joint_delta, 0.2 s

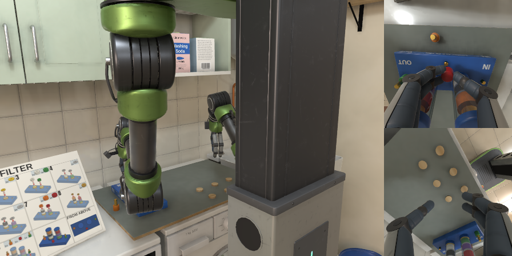R joints 7 1 137 -14 -99 -165, 444 -295 190, 0 0 -100, -87 49 0, 52, tips 0 -35 145, 12 34 147, -12 34 146. L joints -20 17 101 -11 -78 -165, 592 57 116, 1 0 -100, 100 -6 1, 12, tips 0 16 144, 12 -12 146, -12 -14 146. Torso joints 671. Base. Camera -446 494 546, 78 -59 -21, -60 -80 -3

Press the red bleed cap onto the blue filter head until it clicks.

R500500500500500500501t500500500i500501500m500500500 L499499496505501497488t500478491i500519490m500520490 B500500500
